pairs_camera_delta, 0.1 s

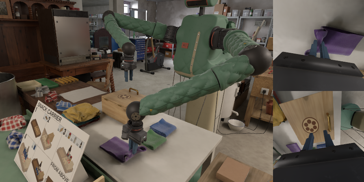R -54 -81 1264, -2 94 35, 67 -25 70, 34. L -17 278 856, -8 92 39, -75 -32 58, 11. Camera 616, 2 -94 -35

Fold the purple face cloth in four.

R: position x=+0 y=+0 z=+0 | L: position x=-14 y=-22 z=+6 rotation rx=-3.0 ry=+1.2 rz=-3.3 grip=-6
